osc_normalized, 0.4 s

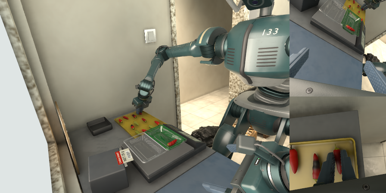R 357 -501 21, 7 -49 -87, -99 -14 0, 13. L 485 147 131, -5 -85 -52, -94 -14 32, 110. Base. Camera 780 341 438, -47 -82 -32, -84 52 -12

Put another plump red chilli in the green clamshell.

[0.037, 0.166, 0.289, 0.000, 0.001, 0.251, 0.81, 0.000, 0.000, 0.000, 0.000, 0.000, 0.000, -1.00, 0.000, 0.000, 0.000]
